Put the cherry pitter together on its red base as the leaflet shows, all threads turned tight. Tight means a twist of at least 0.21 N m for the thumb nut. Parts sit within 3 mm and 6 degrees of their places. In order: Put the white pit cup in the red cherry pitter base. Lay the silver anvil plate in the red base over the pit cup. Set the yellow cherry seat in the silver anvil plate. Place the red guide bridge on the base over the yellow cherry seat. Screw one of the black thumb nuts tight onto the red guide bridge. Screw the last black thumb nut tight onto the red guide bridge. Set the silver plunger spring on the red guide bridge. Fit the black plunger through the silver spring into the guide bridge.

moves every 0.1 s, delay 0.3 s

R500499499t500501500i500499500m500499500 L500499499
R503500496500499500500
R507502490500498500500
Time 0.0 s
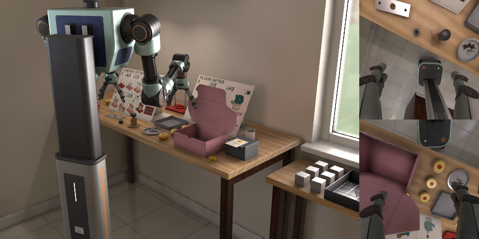C518 R502642748500600500409500540126t500425646i512574647m488574647e471610680 L404644792500600500592500460126t500575645i512426647m488426647e374610723

R513504482501497500500t500502501i500499501m500499501
R520505476501496500500t500507503i500495502m500495502
R526507469501494500500t500503500i500499500m500499500
R532509462501492500500t500510503i500492502m500492502
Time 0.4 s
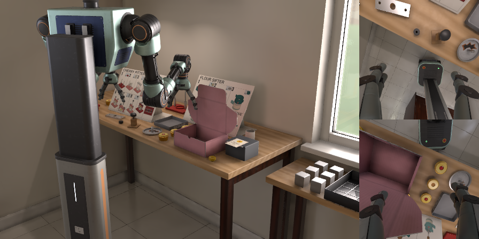C518 R504643746500600500408500539126t500426646i512573647m488573647e473611678 L404644793500600500592500460126t500575645i512426647m488426647e374610723

R534510457501492500500t500499498i500500499m500500499
R534510456501492500500t500500498i500499498m500499498
R534510456502492500500t500499497i500500498m500500498 L499499499
R533509456502492500500t500502499i500497499m500497499
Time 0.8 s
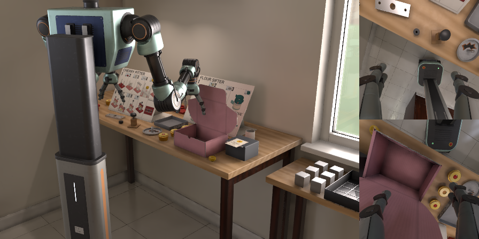C518 R514646734500600502405500531120t500432647i512569648m488569648e486611663 L404644792500600500591500460126t500575645i512426647m488426647e374610723

R533508456501492500500t500504500i500496500m500496500
R534508458501492500500t500505500i500495500m500495500
R536508460502491501500t500509500i500495500m500495500
R539507460503491501500t500503500i500495500m500495500
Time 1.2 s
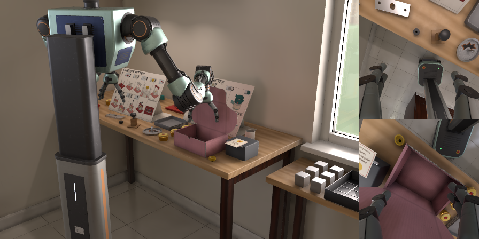C518 R531651713500600504402499518115t500434645i512566647m488566647e507601637 L404644792500600500591500460126t500575645i512426647m488426647e374610723

R541506464503490501500t500508500i500490500m500490500
R544505468504489501500t500507500i500495500m500495500
R547505472505488502500t500508500i500490500m500490500
R548504477507488502500t500506500i500495500m500495500
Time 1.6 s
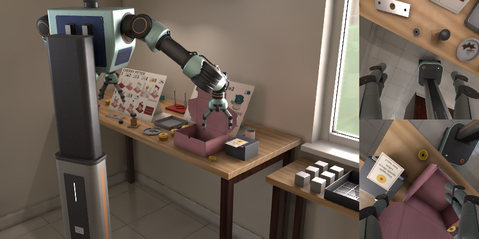C518 R546655697498600506400498505102t500441646i512559647m488559647e526576620 L404644792500600500591500460126t500575645i512426647m488426647e374610723

R546504480508488503500t500506500i500490500m500490500
R540503483508488503500t500506500i500495500m500495500
R529503487507490503500t500506500i500495500m500495500
R521502490505493502500t500497500i500498500m500498500
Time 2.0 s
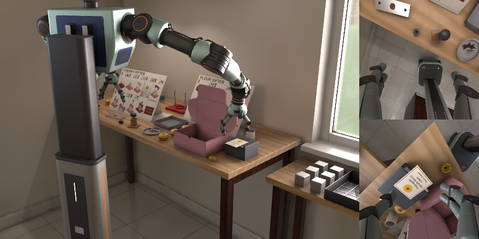C518 R567657686494599514401495488084t500449646i512550647m488550647e534559619 L404644792500600500592500460126t500575645i512426647m488426647e374610723

R511500494503496501500t500505500i500491500m500491500
R504499498501498500500t500500499i500497500m500497500
Rt500503500
Rt500501500
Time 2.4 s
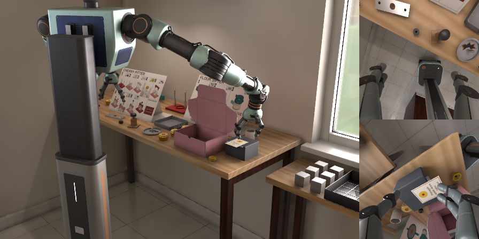C518 R579659681487597521403493475075t500453646i512544647m488544647e533565622 L404644792500600500592500460126t500575645i512426647m488426647e374610723

hold
hold
R498498499t500501500
R497497498
hold
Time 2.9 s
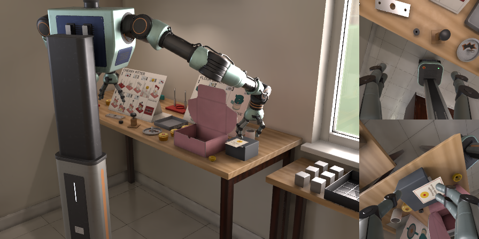C518 R580659681487597522404493474068t500456646i512541647m488541647e532566623 L404644792500600500592500460126t500575645i512426647m488426647e374610723

hold
hold
B503498502
B511493507
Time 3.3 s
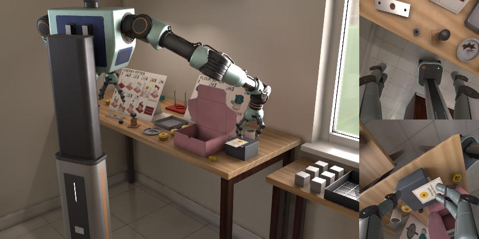C518 R579659680487597521404493474068t500457646i512541647m488541647e533565622 L404644792500600500591500460126t500575645i512426647m488426647e374610723

B522485514
B534478520
B543472526
R504503504 B549468530
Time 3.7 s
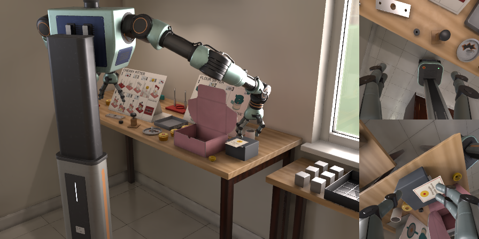C518 R580658681487597522404493474068t500457646i512541647m488541647e535565624 L404644792500600500592500460126t500575645i512426647m488426647e375610724

B554465533
B554466533
B549469531
B544472527
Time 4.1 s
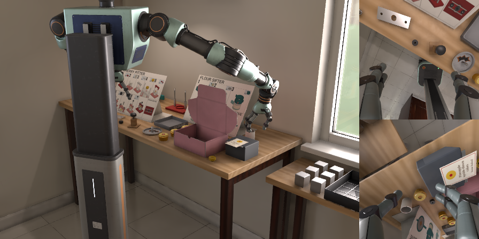C518 R593658702486597521406493468068t500457646i512541647m488541647e554565645 L411644802500600500594500466126t500575645i512426647m488426647e388610733

B534478521
B524485515
B512493508
hold
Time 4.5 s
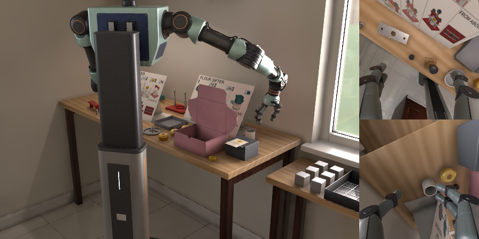C518 R612659739483597519410493458068t500457646i512541647m488541647e576565672 L421644819500600500597500476126t500575645i512426647m488426647e402610745

hold
hold
hold
hold
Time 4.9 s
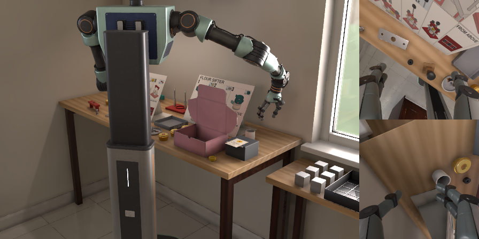C518 R616659749483597518411492455068t500457646i512541647m488541647e582564681 L423644824500600500598500479126t500575645i512426647m488426647e406610749

hold
hold
hold
hold
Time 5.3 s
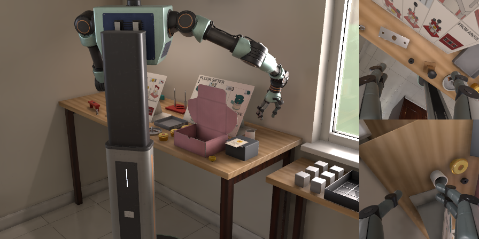C518 R615658747483597519411493456068t500457646i512541647m488541647e581565682 L421644823500600500598500479126t500575645i512426647m488426647e406610749

hold
R492502499498502498500
R486506500496504497500
R478510499494506495500
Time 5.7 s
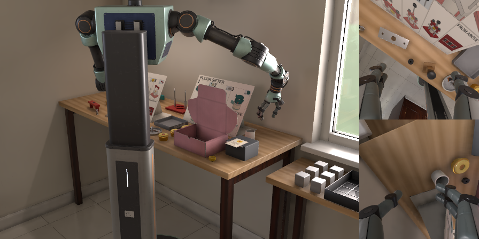C518 R616659748483597519411493456068t500457646i512541647m488541647e582565681 L422644823500600500598500479126t500575645i512426647m488426647e406610749

R471513498492507493500
R467514498491508493500
R468513499491508493500
R474510500493507494500
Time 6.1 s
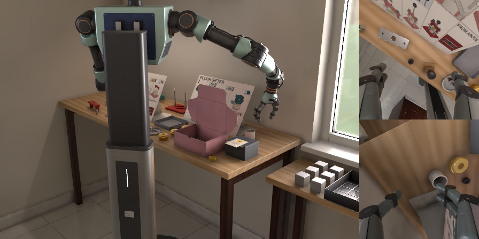C518 R611661748488598514408494460068t500457646i512541647m488541647e581566680 L422644823500600500598500479126t500575645i512426647m488426647e406610749

R482507500495505496500
R491504499497503498500
R496501499
hold
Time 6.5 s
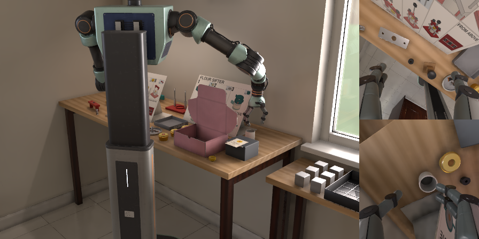C518 R600667747497600504405499470068t500457646i512541647m488541647e575575678 L422644823500600500598500479126t500575645i512426647m488426647e406610749

hold
hold
R498499498500504500500
R496501497500510500500
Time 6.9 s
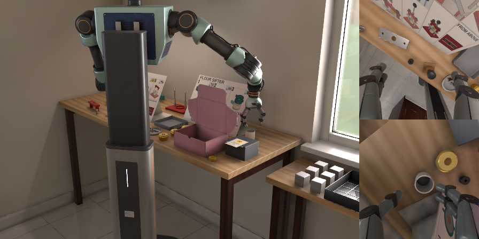C518 R597669747500600500404500474068t500457646i512541647m488541647e574578678 L422644823500600500598500479126t500575645i512426647m488426647e406610749

R495502497500515500500
R494504496500518500500
R493510495499520500500
R493516495499519500500
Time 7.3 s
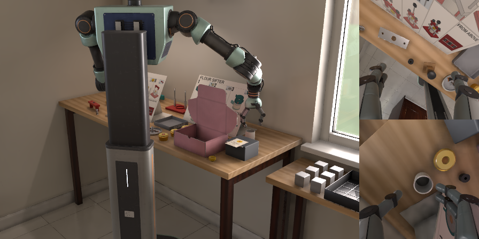C518 R596669747500600500402500480068t500457646i512541647m488541647e573578678 L422644823500600500598500479126t500575645i512426647m488426647e406610749

R496518497500512500500
R498518499
R498515500
R499509500
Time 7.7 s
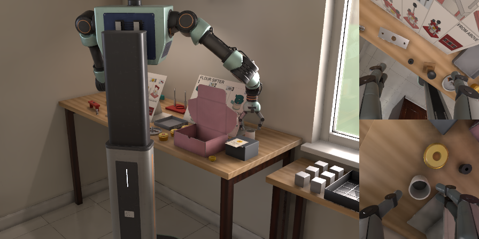C518 R594675745500600499400500510068t500457646i512541647m488541647e570582678 L422644823500600500598500479126t500575645i512426647m488426647e406610749

R499504499
hold
hold
hold
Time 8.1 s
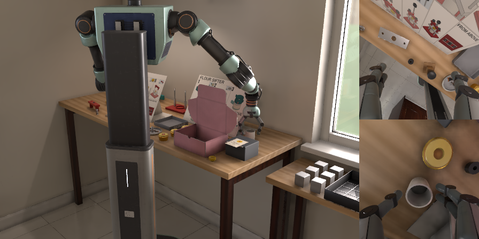C518 R594680745499600499401500511068t500457646i512541647m488541647e566587679 L422644823500600500598500479126t500575645i512426647m488426647e406610749

hold
hold
R500498500
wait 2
R499499499
hold
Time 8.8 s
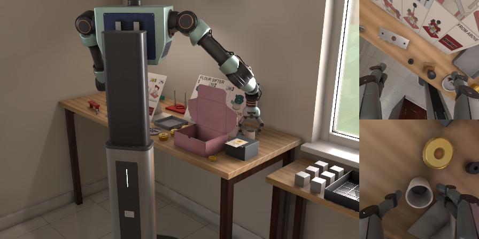C518 R594681746500600500401500511068t500457646i512541647m488541647e566588680 L422644823500600500598500479126t500575645i512426647m488426647e406610749

Rt500504500i500496500m500496500
Rt500512500i500488500m500488500
Rt500512500i500488500m500488500
Rt500508500i500493500m500493500
Rt500508498i500494499m500494499
Rt500516495i500487497m500487497
R499498499t500524492i500481495m500481495
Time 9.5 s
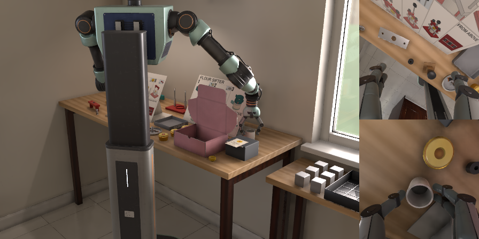C518 R594681746500600500401500511054t500464646i512535647m488535647e566588680 L422644823500600500598500479126t500575645i512426647m488426647e406610749

R499493499t500521493
R499487500t500521494
R499478501499502500500t500520494m500484496
R499471503498503501500t500519495i500484496m500485496
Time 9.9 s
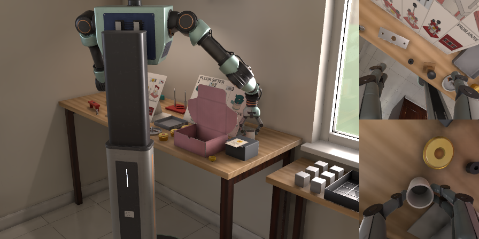C518 R594681746500600500401500511043t500470645i512530646m488529646e566588680 L422644823500600500598500479126t500575645i512426647m488426647e406610749

R500461507496506502500t500518495
R501455511494510503500m500486496
R502449514493513503500i500485496
R502447515493514503500t500517496m500486497
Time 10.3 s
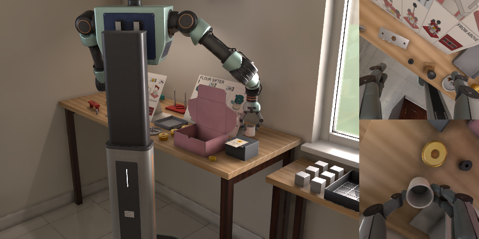C518 R594672746499600498401500513042t500470645i512530646m488529646e571582678 L422644823500600500598500479126t500575645i512426647m488426647e406610749

R501446514494513503500
R501448513496513503500
R502447512497512503500
R501447512497511502500
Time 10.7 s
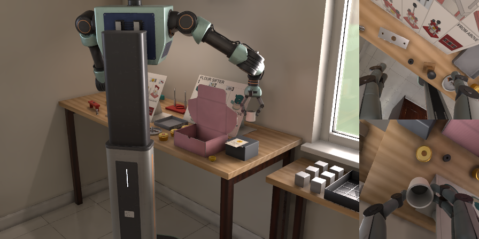C518 R595652752494599490405498530042t500470645i512530646m488529646e578573684 L422644823500600500598500479126t500575645i512426647m488426647e406610749

R501448513498511502500t500517495i500487497m500488497
R501449513498511502500
R501454511498510501500
R500463508499509501500
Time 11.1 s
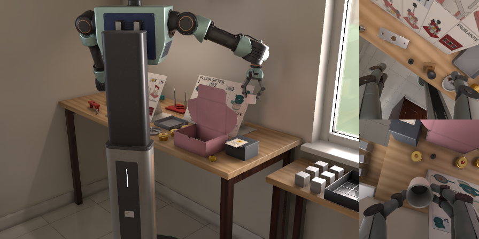C518 R596630758488598486412496547043t500470645i512530646m488529646e584563689 L422644823500600500598500479126t500575645i512426647m488426647e406610749

R499471506500507501500
R499480503500505501500
R499489501500503500500
hold
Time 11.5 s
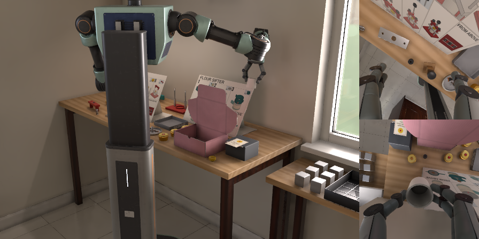C518 R597612763484598486420496560043t500470645i512530646m488529646e586560694 L422644823500600500598500479126t500575645i512426647m488426647e406610749

hold
hold
hold
hold
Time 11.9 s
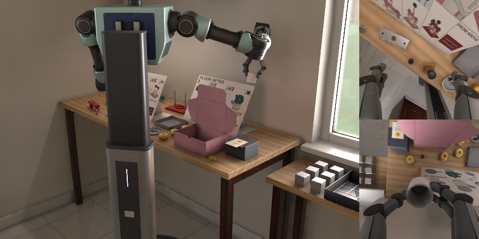C518 R597606765483598487423495563043t500470645i512530646m488529646e586560696 L422644823500600500598500479126t500575645i512426647m488426647e406610749

R497499498
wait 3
B501500503
B502502510
B504504521
B506507534
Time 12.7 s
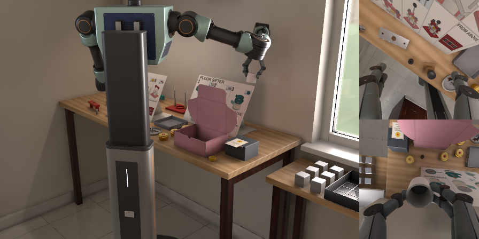C518 R597607764483598487423495563043t500470645i512530646m488529646e586559696 L422644823500600500598500479126t500575645i512426647m488426647e406610749

B508508545
B509510554
B511512562
B512514570
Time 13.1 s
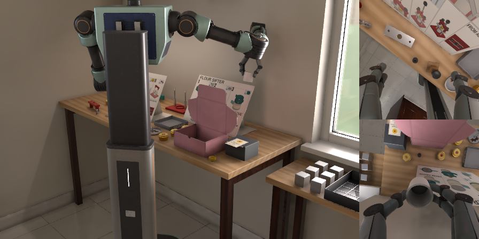C518 R592607774484598486419495559043t500470645i512530646m488529646e585560705 L414644823500600500599500484126t500575645i512426647m488426647e402610748

B513514574
B513515580
B513516582
B513516582
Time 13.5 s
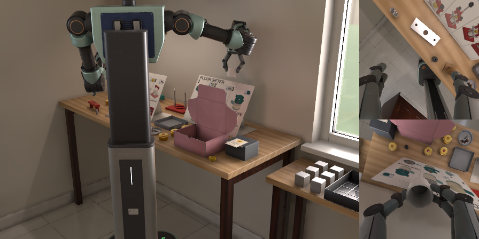C518 R575607800486598484411495546043t500470645i512530646m488529646e577560735 L392644821500600500600500499126t500575645i512426647m488426647e389610745

B514515580
B513514575
B512513569
B510512562
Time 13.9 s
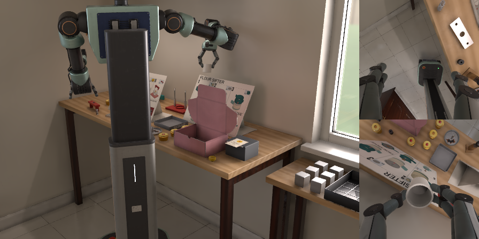C518 R537607837491598481402495521043t500470645i512530646m488529646e559559770 L355644809500600500597500525126t500575645i512426647m488426647e374610736

B509511555
B507508544
B506506533
B504504522
